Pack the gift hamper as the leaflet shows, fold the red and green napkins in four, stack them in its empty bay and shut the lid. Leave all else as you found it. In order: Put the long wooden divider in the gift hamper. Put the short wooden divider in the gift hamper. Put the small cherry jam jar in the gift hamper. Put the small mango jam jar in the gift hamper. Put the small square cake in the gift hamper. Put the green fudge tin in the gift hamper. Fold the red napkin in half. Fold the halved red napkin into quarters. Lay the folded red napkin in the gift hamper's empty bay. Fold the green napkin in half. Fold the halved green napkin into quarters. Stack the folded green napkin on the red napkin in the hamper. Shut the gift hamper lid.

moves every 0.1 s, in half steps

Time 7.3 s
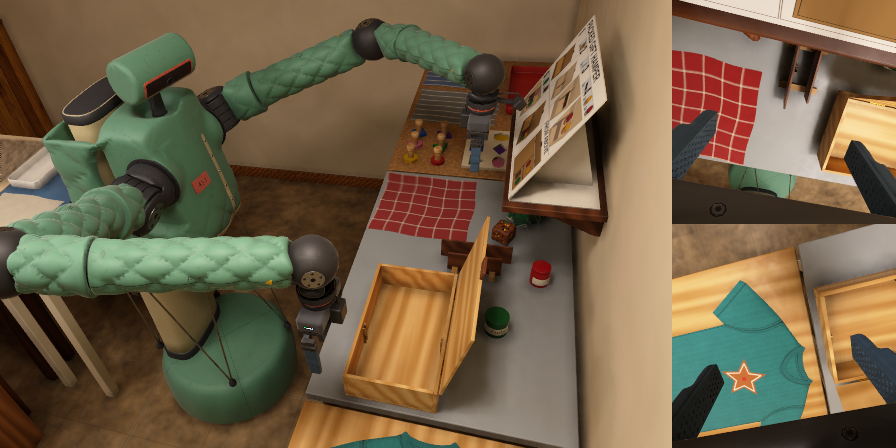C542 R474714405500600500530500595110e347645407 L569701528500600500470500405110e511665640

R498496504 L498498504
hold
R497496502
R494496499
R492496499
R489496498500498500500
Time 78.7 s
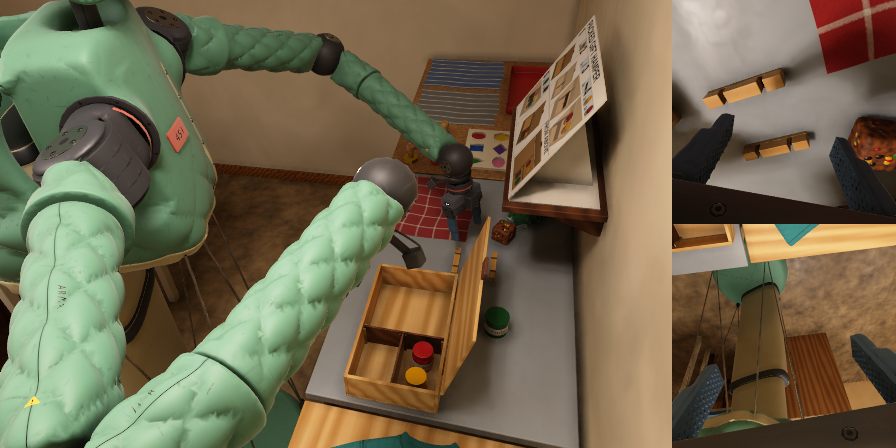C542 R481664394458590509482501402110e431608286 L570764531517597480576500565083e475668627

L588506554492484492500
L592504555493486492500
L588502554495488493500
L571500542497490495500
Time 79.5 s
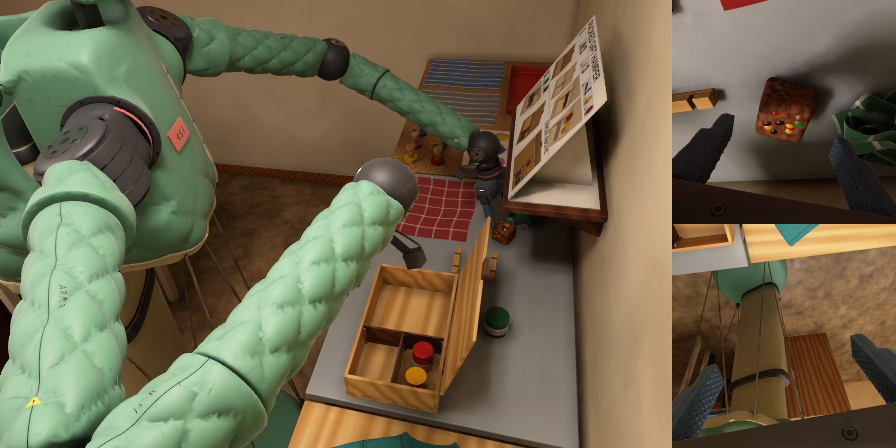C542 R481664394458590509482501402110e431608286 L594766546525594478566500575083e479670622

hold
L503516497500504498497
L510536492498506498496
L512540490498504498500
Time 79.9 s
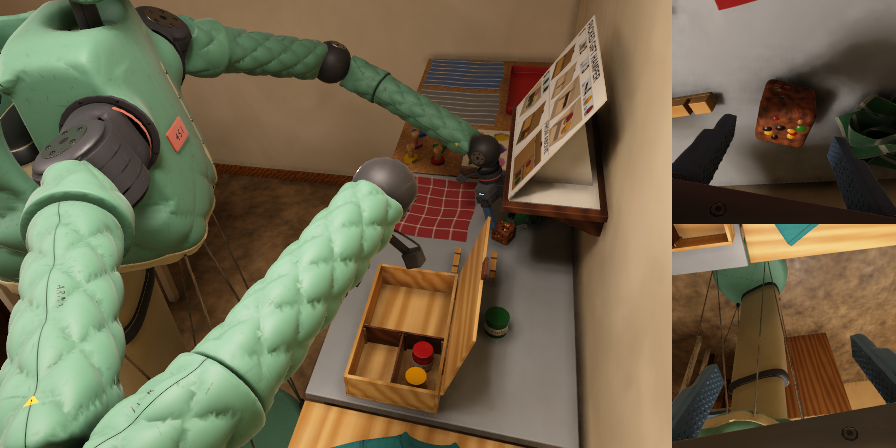C542 R481664394458590509482501402110e431608286 L595770545525594477568500573079e480672619

L510534490500502498497
L508532490
L508530492500500500497
L503516497
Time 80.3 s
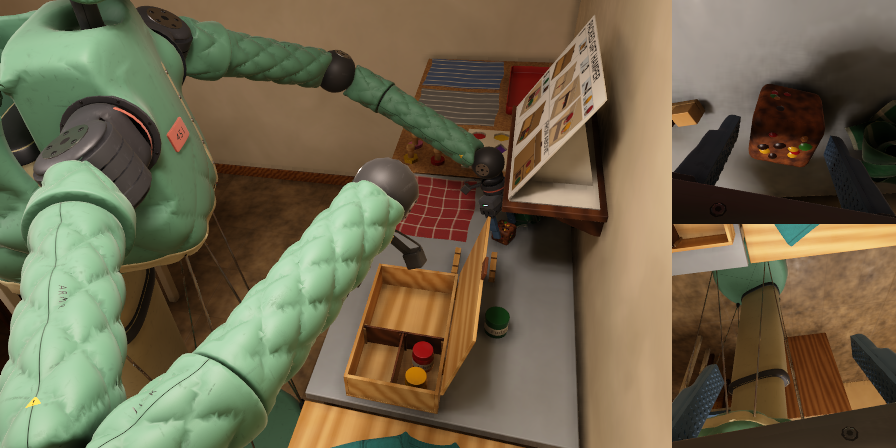C542 R481664394458590509482501402110e431608286 L598778542525594477569500572073e482676614

L500502500500500500497
hold
L498498502500500500497
hold
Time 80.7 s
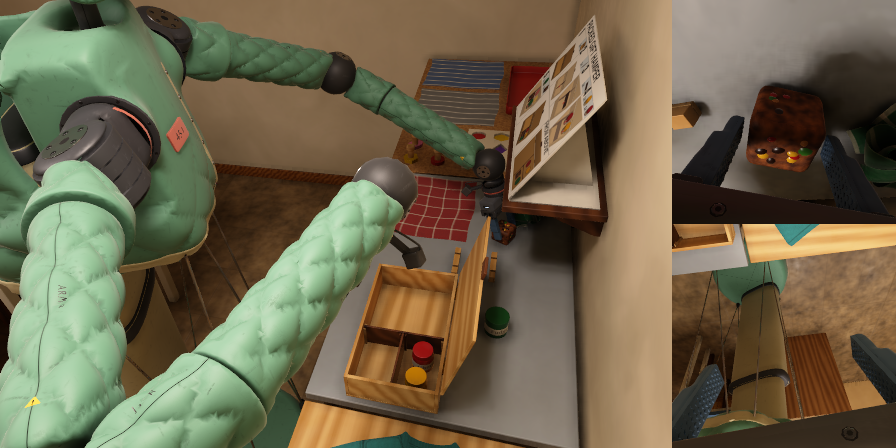C542 R481664394458590509482501402110e431608286 L598779542525594477569500572067e482676613

L498498502500500500497
hold
L498496502500500498497
hold
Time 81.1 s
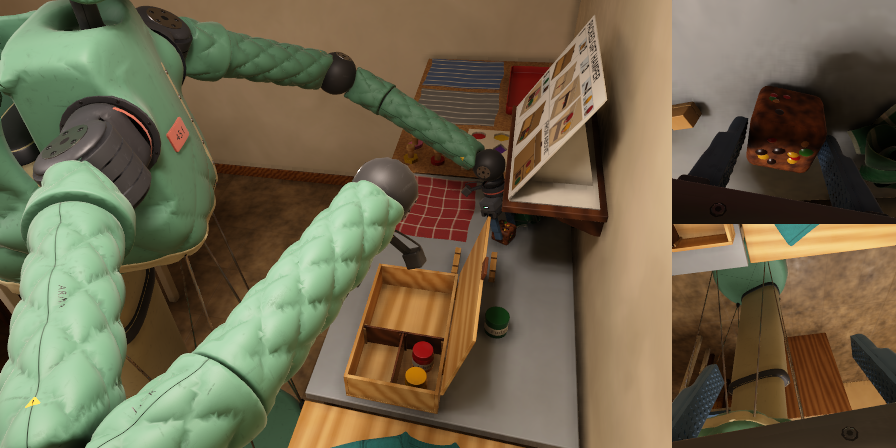C542 R481664394458590509482501402110e431608286 L598779542525594477569499572061e482677613

L498496502500500500497
hold
L498496502498500500497
hold
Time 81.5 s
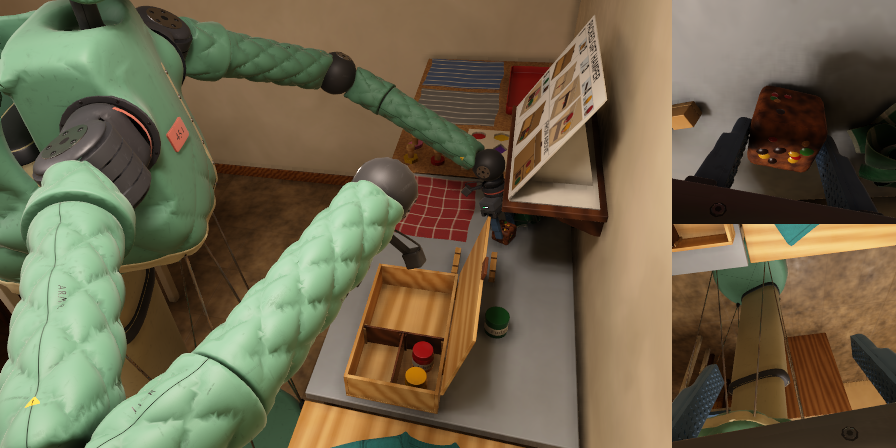C542 R481664394458590509482501402110e431608286 L598779542525594477569499572056e482677613

L498498502500500500497
hold
hold
hold
L498498502500500500497
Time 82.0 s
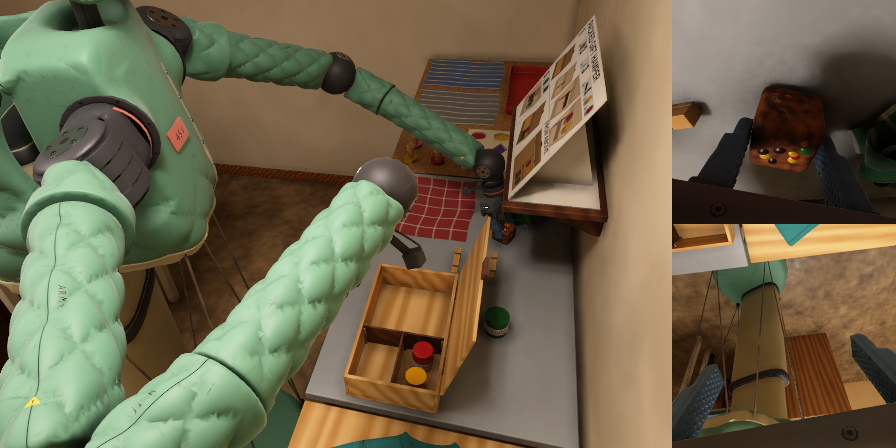C542 R481664394458590509482501402110e431608286 L598779542525594476569500572053e482677613

L498498502500500500496
hold
hold
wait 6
L483478494500502500500
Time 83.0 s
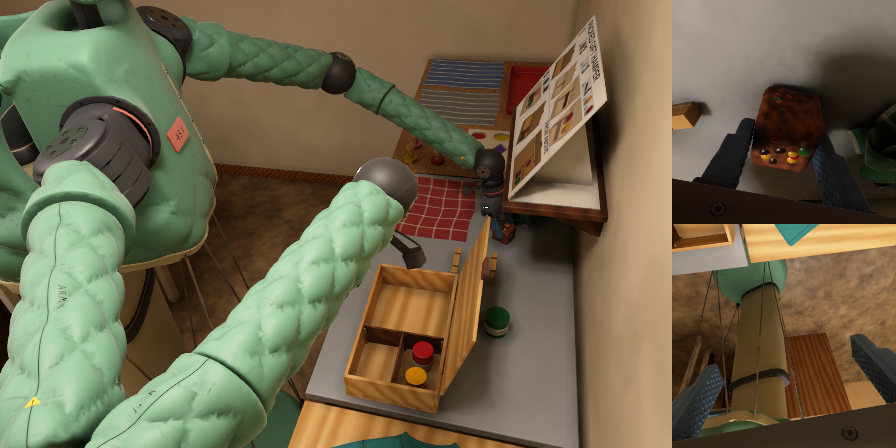C542 R481664394458590509482501402110e431608286 L598779542525594476569500572050e482677613

L465458484500506500500
L441448473500512498500
L418448461500516500500e484478533
L410452453500518500500e485480530
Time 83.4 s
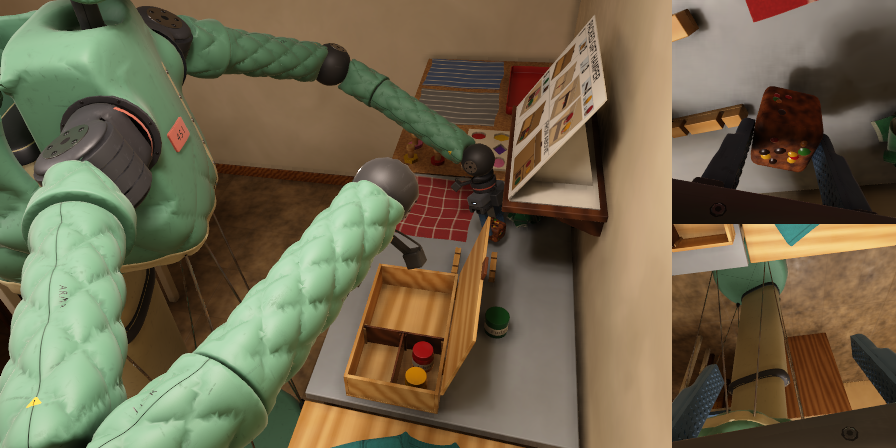C542 R481664394458590509482501402110e431608286 L586770536524594475574499567050e478672621

L409454449500518500500e487486524
L410460445498520502500e488492518
L412462444498520502500e491494512
L412464442500520502500e497496505
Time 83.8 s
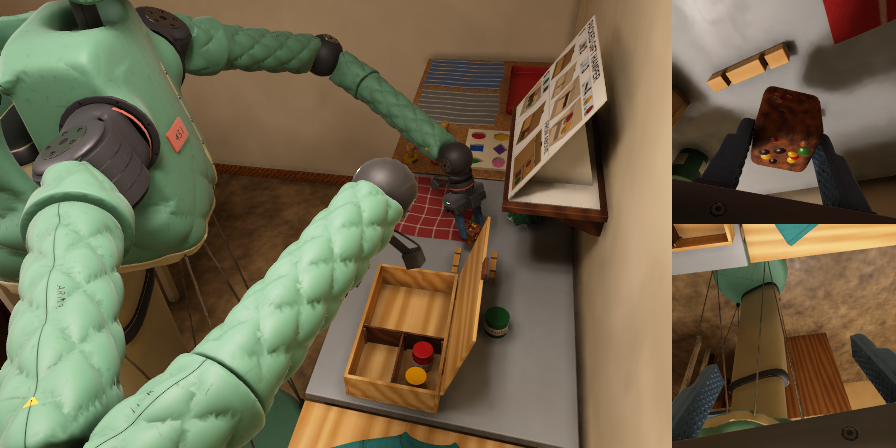C542 R481664394458590509482501402110e431608286 L567761525520594472583499556050e474668628

L411466437500520500500e500498502
L414468436500520500500e503500497
L414472434500520502500e508504490
L415476430500520502500e512508484
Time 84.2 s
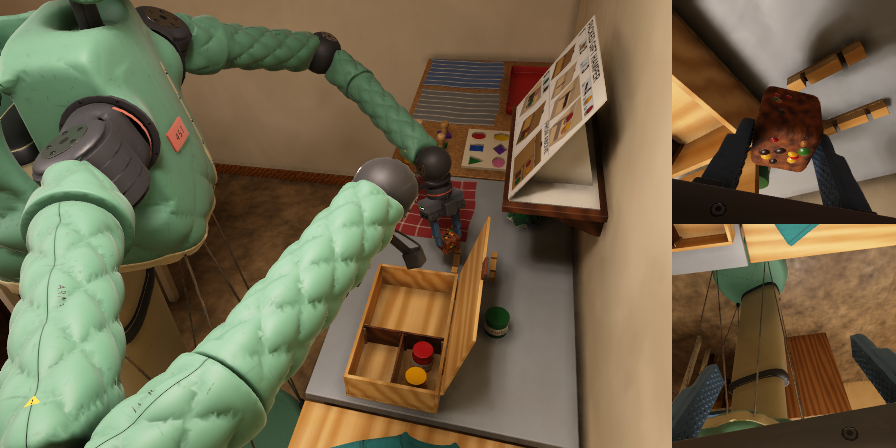C542 R481664394458590509482501402110e431608286 L551755513516594470589499545050e473668629

L416478428500520500500e517510479
L418480425498522500500e520512474
L421486423498522502500e524516466
L424488420500522502500e527520459
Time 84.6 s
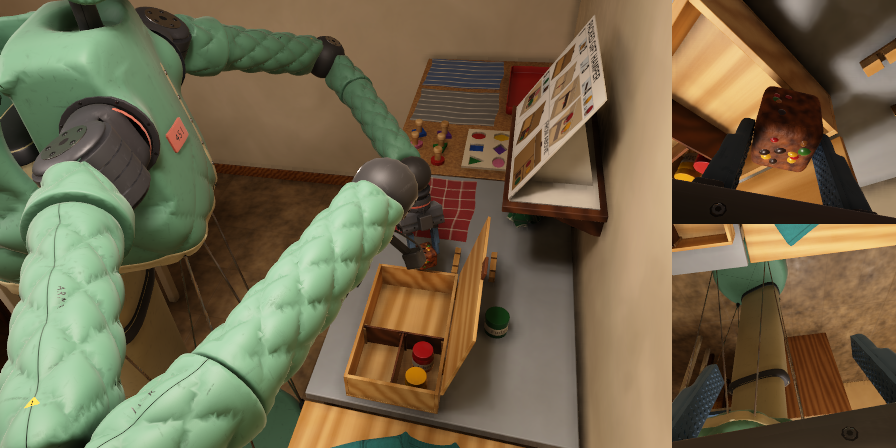C542 R481664394458590509482501402110e432608286 L532751494510594467596500528050e476670625

L426490418500524500500e533520452
L428496417500524500500e534522446
L431498415500526500500e538522439
L435502412500528500500e540524431
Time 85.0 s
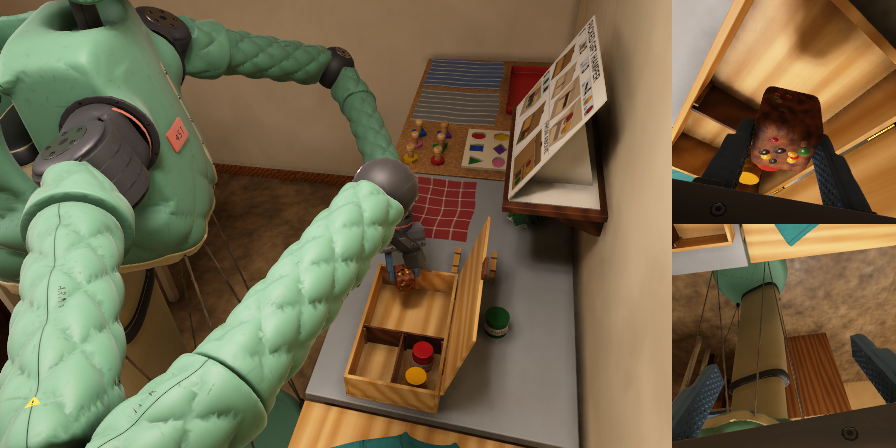C542 R481664394458590509482501402110e432608286 L518751478505594466599500513050e483674614

L438506410500528500500e541524425
L444508410498530500500e542522419
L447512406498534500500
L454516410500536500500
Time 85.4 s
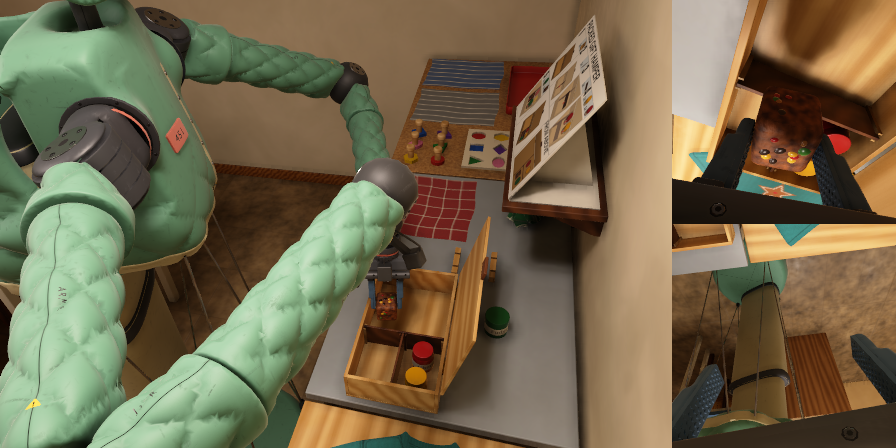C542 R481664394458590509482501402110e432608286 L505754455496594466599499487050e491680598

L461516418500534500500
L476508452500522500500
hold
L499496504
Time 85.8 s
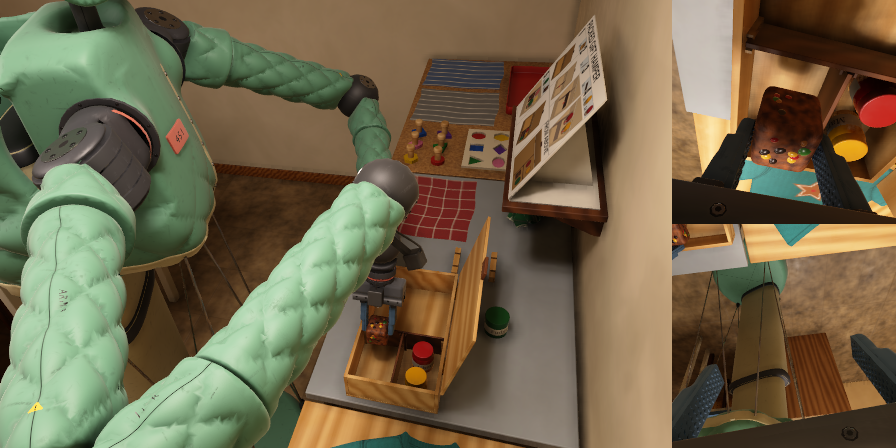C542 R481664394458590509482501402110e432608286 L500756443491594467596499470050e496682586

hold
hold
hold
hold
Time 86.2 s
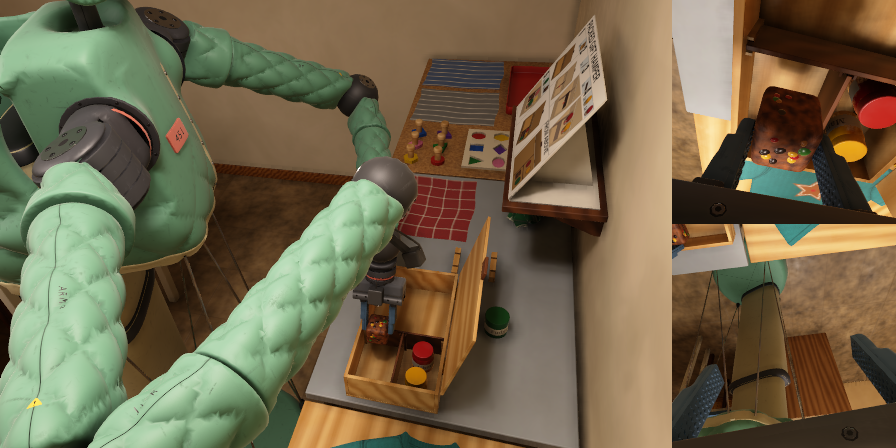C542 R481664394458590509482501402110e432608286 L500756444491594467596499471050e496682586

hold
hold
hold
hold
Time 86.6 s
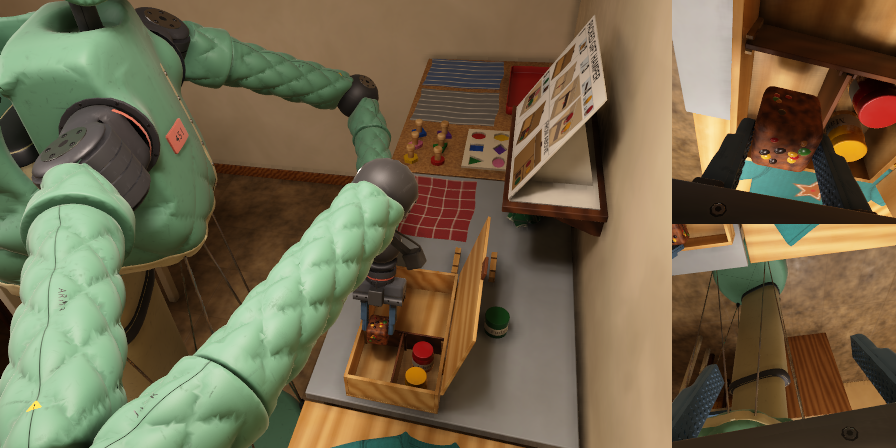C542 R481664394458590509482501402110e432608286 L500756444491594467596499471050e496682586

L499516504500500502500
L499536506
L497548503
L496552501
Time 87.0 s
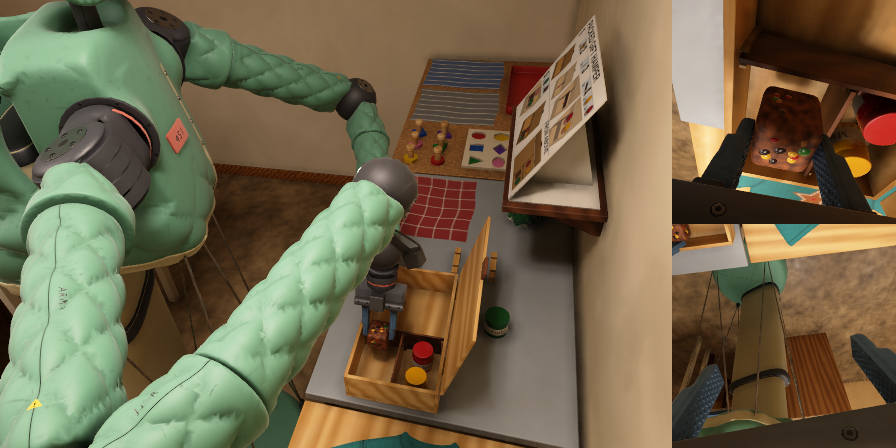C542 R481664394458590509482501402110e432608286 L500763444490594467596500471050e494685585

L496554501
L498550502e493518484
L500534502
L500520502
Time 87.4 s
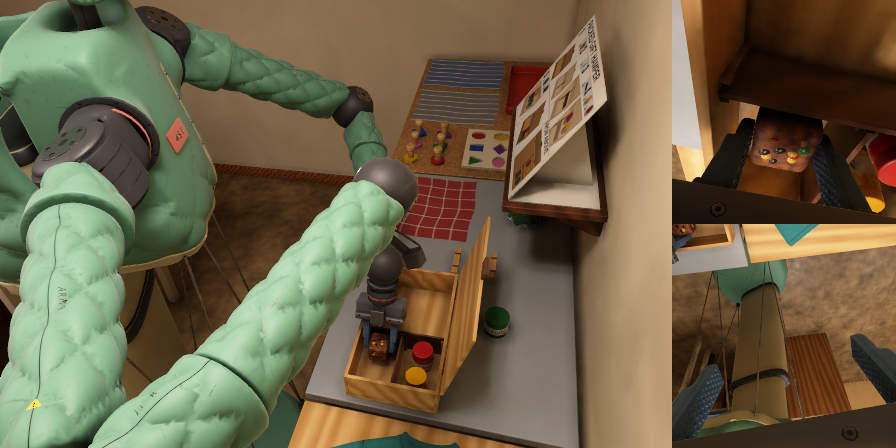C542 R481664394458590509482501402110e432607286 L500774444490594467596500471050e492689583

L498508502
hold
hold
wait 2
R538518504 L498500502
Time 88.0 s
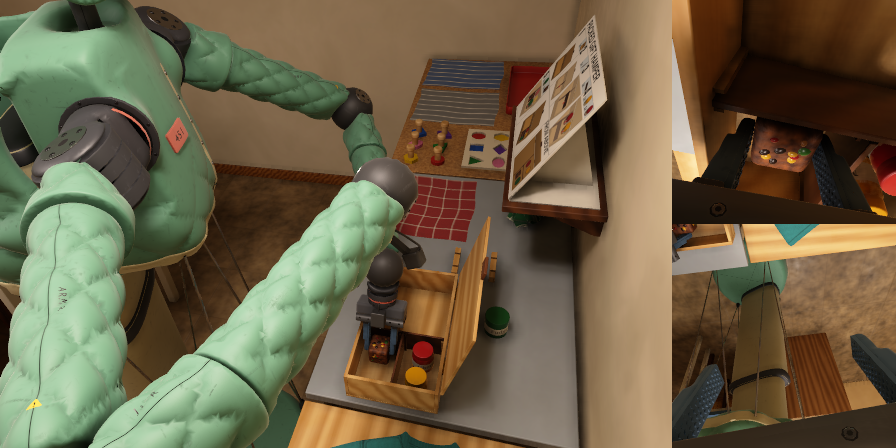C542 R481664394458590509482501402110e432607286 L500775444490594467596500471050e492690583

R578540507500500500496 L498506502500500500509
R596550511
R598552509500500500497e584494535 L500494502
R592548508e577494533 L497460503
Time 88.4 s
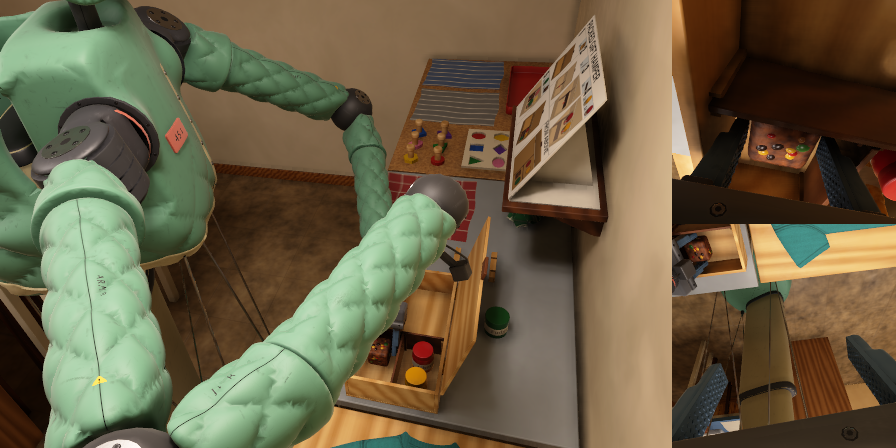C542 R501674395457590509482501402103e447606292 L500776444489594467596500471059e492690583

R590546508498500498497e576500535 L497428505
R589548505498502498500e577506540 L500422518
R590552508500504498497e573508539 L505434540502498498500
R590554510500506498500e574516543 L517456569504496499500
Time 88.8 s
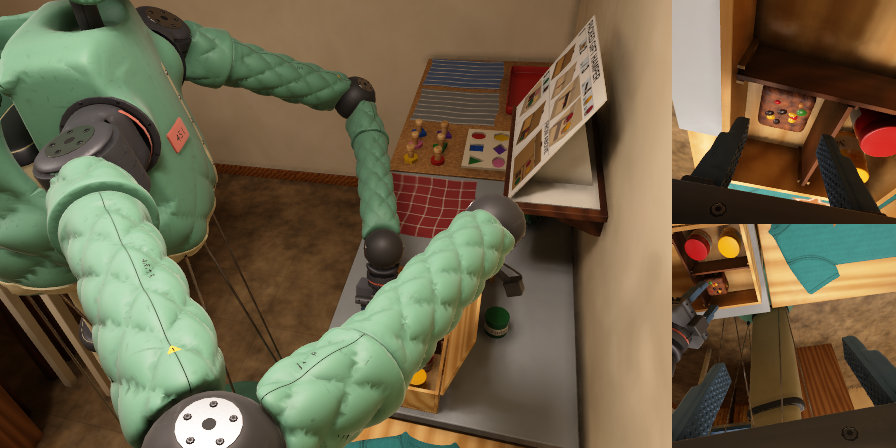C542 R521685396457590509481501402097e462607299 L501762448490594468596500471059e494683589

R592556512500508498496e576514547 L525470592504494499500
R589556514498512498500 L529478601504494499500
R586562517498516500495 L528480605506492499500
R578566525500518500500 L528478605509492498500
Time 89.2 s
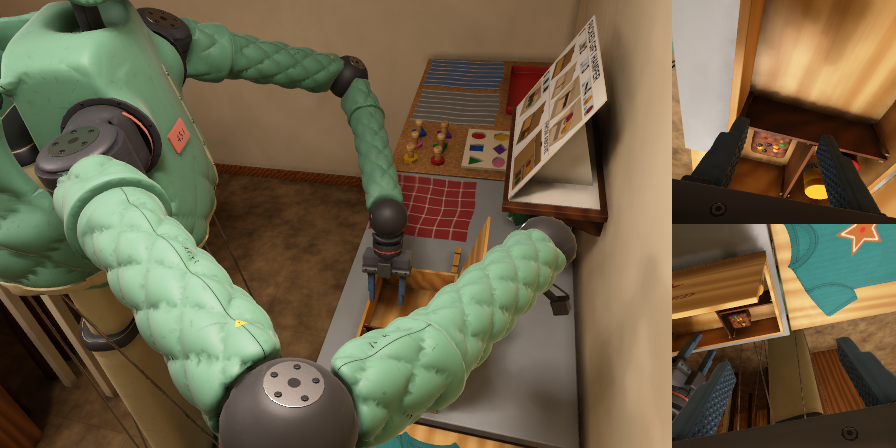C542 R541699399458590512473500404088e476611308 L507757469493595471597500476059e489675606

R571570532500520500496e569534556 L527480602509494498500e478454563
R563572540500524500500e569536560 L529480601509492498500e476454560
R554576551500524500500e566542562 L529480603509492498500e473458559
R543578563500524500500e564548563 L529480603508492500500e471462557
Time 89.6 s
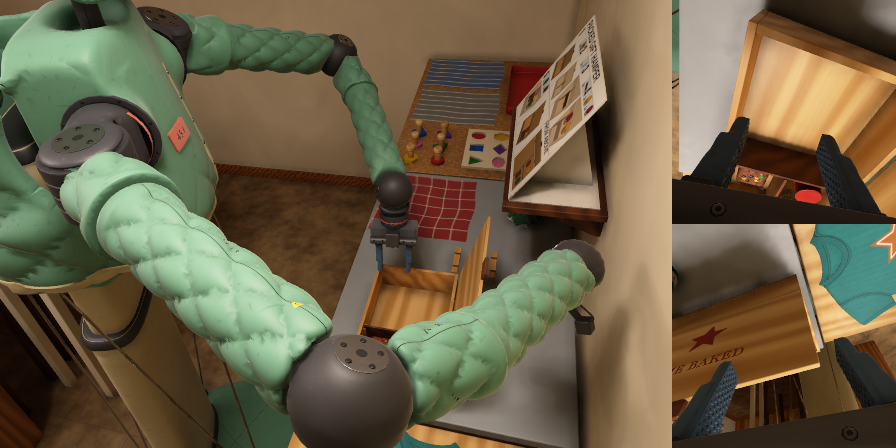C542 R554713405459589519459500409084e488618319 L513753488496597476598500481059e483665621

R538574570500524500500e559550566 L529478603508492500500e470462553
R533572573500522500500e557552568 L529478603509490498500e468462550
R530574576500520500500e554554571 L528480605511490498500
R526572577500518498500e552554573 L527480602510492500500
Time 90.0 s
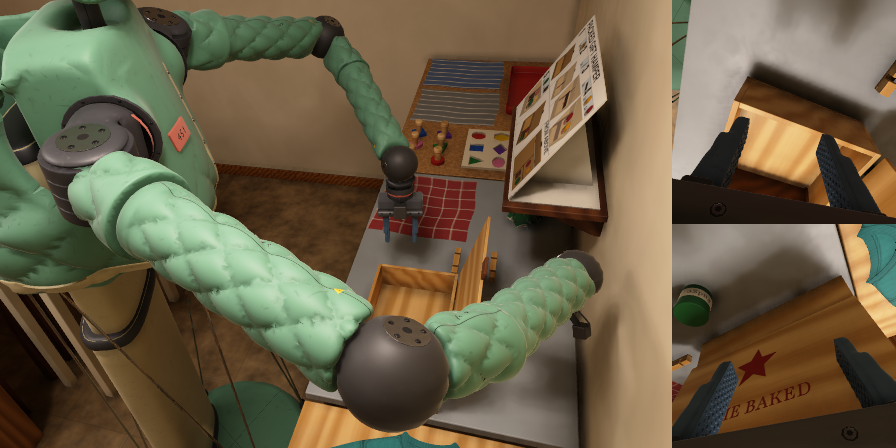C542 R563732422462589526444500417084e499627331 L520749513498598483599500489059e474656633

R526572579500518498500e549556576 L528478605508492500500
R524570579500516500500e546558580 L527480602508492500500
R523570581502514500500e545562586 L526478604508492500500
R525568579502514500500e542562589 L525478600508492500500
